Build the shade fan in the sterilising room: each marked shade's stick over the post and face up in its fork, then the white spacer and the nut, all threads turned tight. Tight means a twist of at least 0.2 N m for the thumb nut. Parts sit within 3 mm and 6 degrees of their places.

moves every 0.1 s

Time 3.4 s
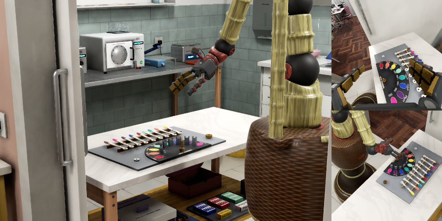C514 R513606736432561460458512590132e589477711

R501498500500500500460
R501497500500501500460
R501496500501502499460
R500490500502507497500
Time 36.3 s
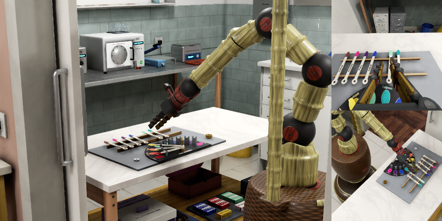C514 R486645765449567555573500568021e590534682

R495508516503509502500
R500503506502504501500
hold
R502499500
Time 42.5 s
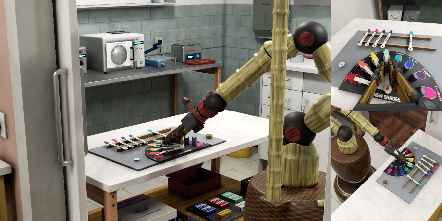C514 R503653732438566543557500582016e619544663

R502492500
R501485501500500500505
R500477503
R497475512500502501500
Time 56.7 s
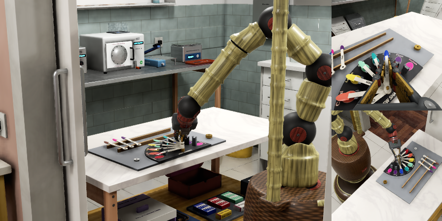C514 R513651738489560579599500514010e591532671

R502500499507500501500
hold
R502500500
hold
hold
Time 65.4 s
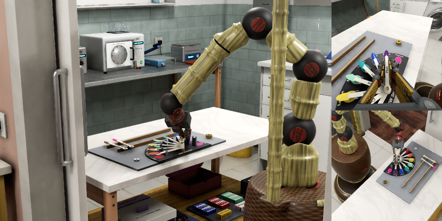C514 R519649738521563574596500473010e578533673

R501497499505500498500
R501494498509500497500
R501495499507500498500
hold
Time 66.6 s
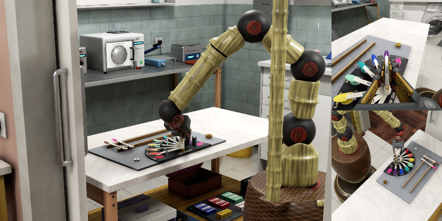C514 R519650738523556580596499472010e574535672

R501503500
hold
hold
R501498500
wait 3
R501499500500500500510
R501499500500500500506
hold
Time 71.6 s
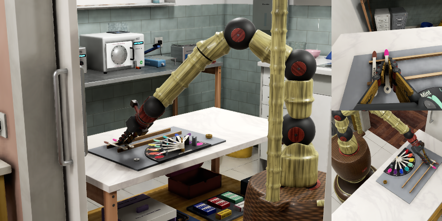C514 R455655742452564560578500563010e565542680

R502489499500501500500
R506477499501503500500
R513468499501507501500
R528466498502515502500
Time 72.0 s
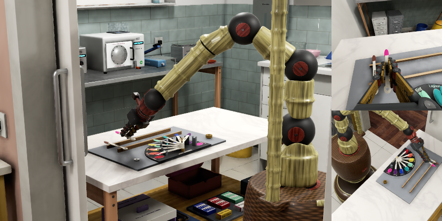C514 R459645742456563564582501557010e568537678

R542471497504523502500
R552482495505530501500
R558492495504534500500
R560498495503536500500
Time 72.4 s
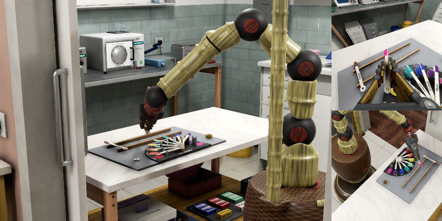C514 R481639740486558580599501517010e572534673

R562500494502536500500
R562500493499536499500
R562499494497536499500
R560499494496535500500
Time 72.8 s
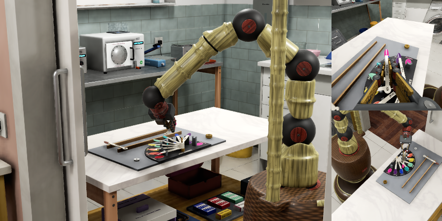C514 R506639737526560576594500467010e570534673

R556499494496533501500
R544501494496527502500
R531504496497519501500
R518505498499511500500
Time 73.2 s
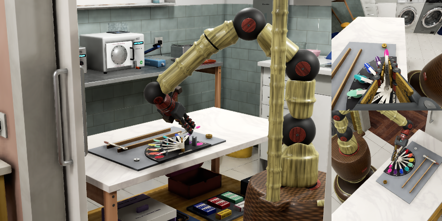C514 R523641735548564560578500437010e571533676

R508504499
hold
hold
R502499500
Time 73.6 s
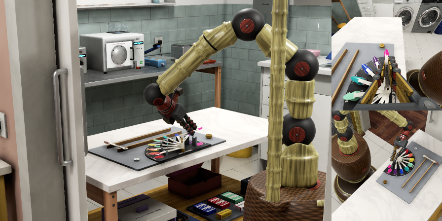C514 R524642735550563559577500436010e571534676

hold
hold
R501500500499500501500
R502501500
R502501500499500501500
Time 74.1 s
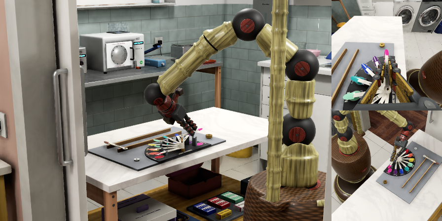C514 R524643735549564559577500436010e571534676

R502501500
R502502499
R502504499
R501507500
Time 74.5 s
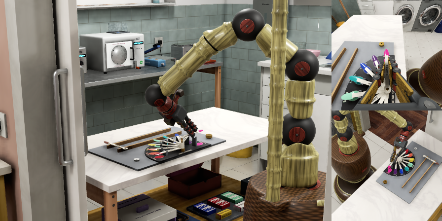C514 R524644735549565558577500436010e571534676

R501509500
R501509500
R501507500
R501504500
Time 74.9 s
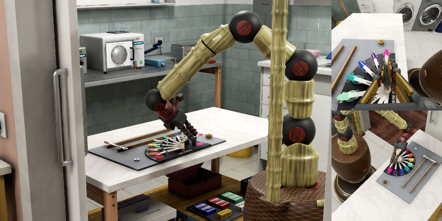C514 R524648735549565558577500436010e568536677

hold
hold
R502499500500500501510
R502499500500500501506
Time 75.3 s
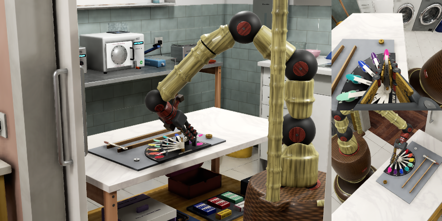C514 R524649735549565559577501436010e568536677

R502499500499500500500
hold
hold
hold
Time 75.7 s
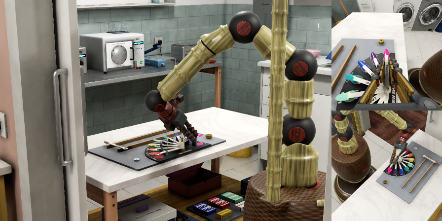C514 R524649735549565558577500436016e568536677

R501496499
R501492499
R500486500500499500519
R499479499501496500500
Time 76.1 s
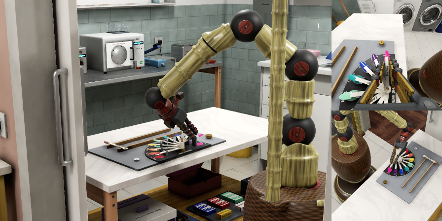C514 R524645735548565559578500437016e570535677

R496479497501489500500
R492485494500479500500
R487493492500470500500
R484497490501464500500
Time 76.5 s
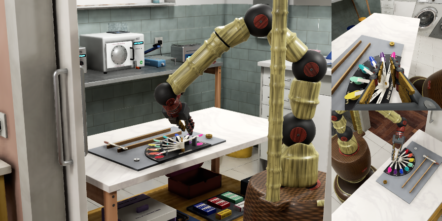C514 R519640732525564572594500467026e580530672

R482498489501461500500
R481498489500459500500
R481498488499459500500
R481498488498459500500
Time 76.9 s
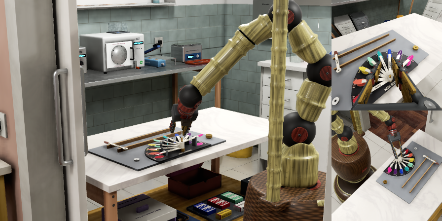C514 R510640728481564574597499526035e599527668

R481498488498459500500
R481498487497459499500
R482498486497459498500
R482498486496459497500
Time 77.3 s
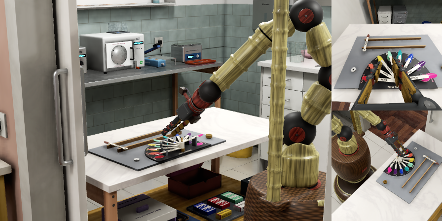C514 R502640722445568548565499576035e615526666

R483498486496459496500
R483498487497459495500
R483498488498459493500
R484499488498459491500
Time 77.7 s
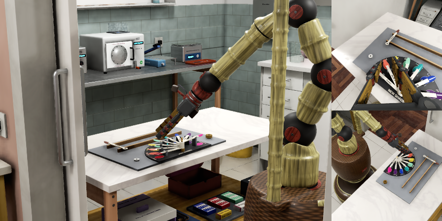C514 R494640716435575508510499599035e611523668

R484499488499459490500
R485499487501459489500
R485499488504459489500
R485499488506459488500
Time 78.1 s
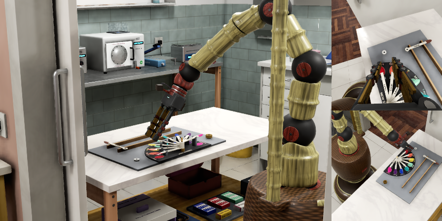C514 R487641710454585476451499587035e594522679

R485500489507459488500
R485500489510459489500
R485500489512459491500
R485500488514460493500
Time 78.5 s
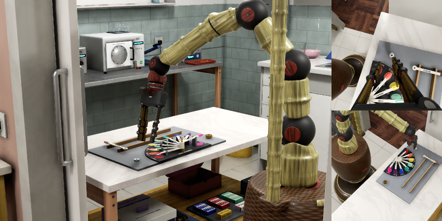C514 R480641705486595472410500543035e576526685

R485502489516460495500
R485504489517460497500
R486509491516464499500
R488517492514469501500
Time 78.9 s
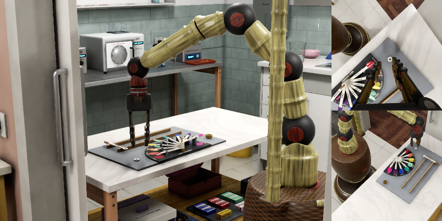C514 R473645701501600492401500488035e564529682

R491518494510477502500
R496513496505487502500
R499506499502495501500
hold
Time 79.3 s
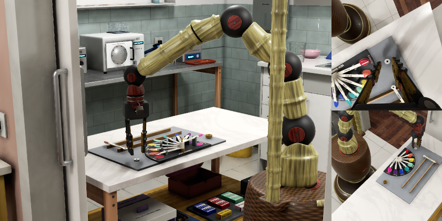C514 R471651700501600500404501471035e561531679

R501499500500500501500
hold
hold
R500504500
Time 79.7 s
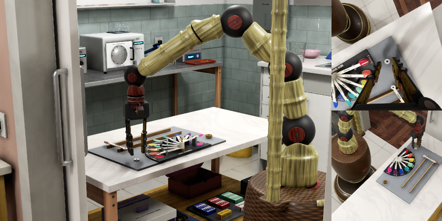C514 R471651700500600500404500471035e561531679

R499510500
R500514501
R500513501
R501510500
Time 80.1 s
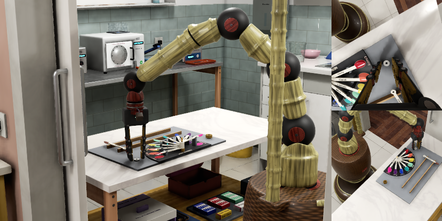C514 R470657700500600500404500471035e559533680

R502505499500500501481
hold
hold
R501499500
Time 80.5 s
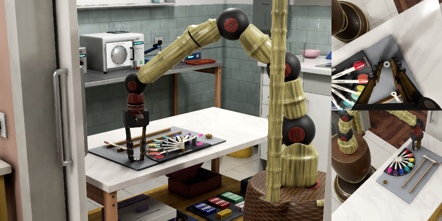C514 R471658700499600500404499471025e558534680

hold
hold
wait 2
R501498500
R501495500
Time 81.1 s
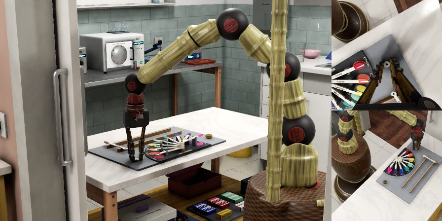C514 R471658700499600500404499471020e558534680

R501490500
R503478501500499500500
R506467502500498500500
R515461507500494500500
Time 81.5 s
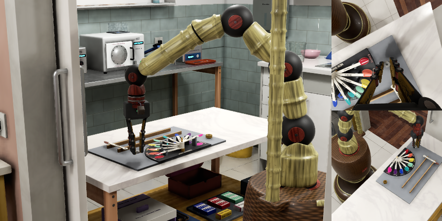C514 R472648701499600500405499469020e562531679

R525462513500489499500
R538472520500484499500
R547483525500480499500
R553492528500477499500
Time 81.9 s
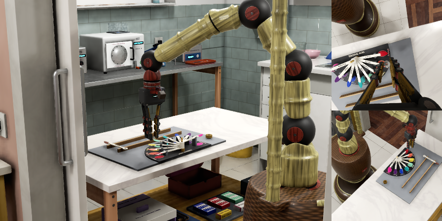C514 R489638710499600499416499446019e576524679

R554496529501476499500
R553499528501477499500
R549500526501478499500
R539503520501483499500
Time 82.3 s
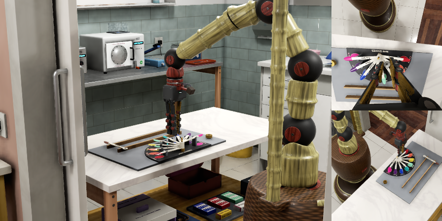C514 R510638721499600500438499421019e591520678

R527505514501488499500
R515505507501493498500
R506503503
hold
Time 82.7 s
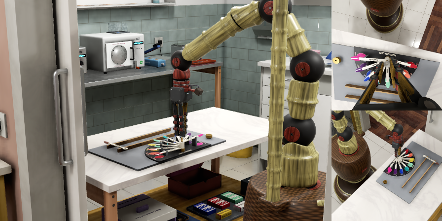C514 R515641724501600500445501416019e593520678

R502500500
hold
hold
R501501500500500501500
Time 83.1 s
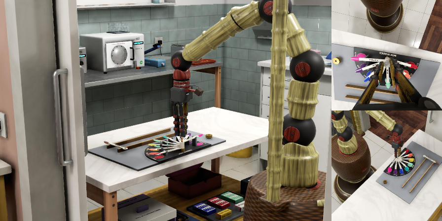C514 R515641724501600501445501416019e593520678

R501505500
R501506500
R501505500
R501505500
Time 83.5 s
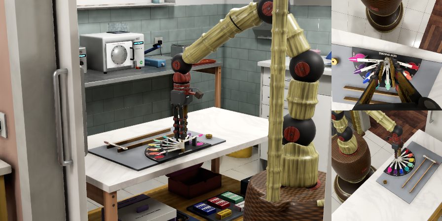C514 R515644724500600500445501416019e592521679

R502507499
R502508500
R501506500
R501502500
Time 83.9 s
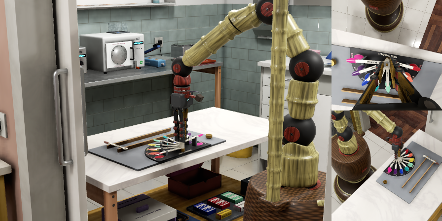C514 R515647724500600500445500416020e591521680

hold
hold
R501500499
R501498499
hold
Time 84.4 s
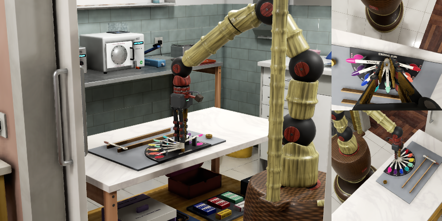C514 R515647724500600500445501416019e591521680

R501498500
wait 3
R502498500
hold
R501499500
R501500500
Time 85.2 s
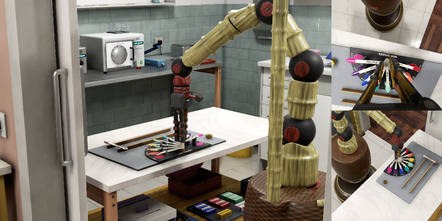C514 R515647724500600500445501416019e591521680

R501500500
hold
R501499499
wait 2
R501498500499500501510
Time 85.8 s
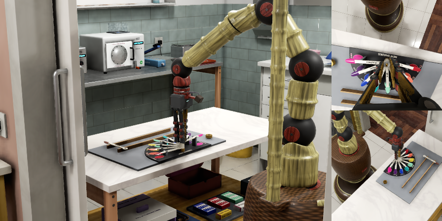C514 R515647724500600501445501416019e591521680

R501498500499500501505
R502498500500500500500
hold
R501499500
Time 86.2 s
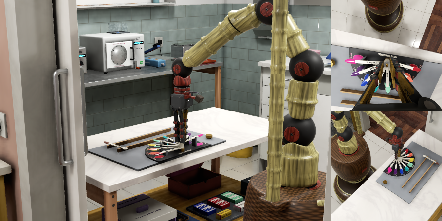C514 R515647724500600500445500416021e591521680

hold
R501498500
R501494500
R502490500500500500518
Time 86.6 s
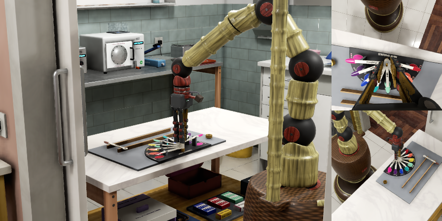C514 R515647724500600500445500416025e591521680

R502484501500499500500
R503479502500497500500
R507483508500491500500
R512490516500484500500
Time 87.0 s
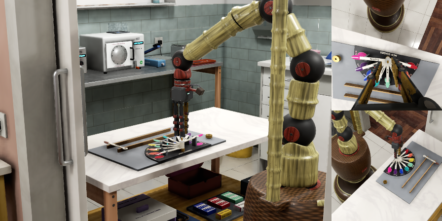C514 R516640725500600500451500413036e594520678

R517496525500476500500
R521498531500470500500
R524499533500466500500
R525499534501464500500
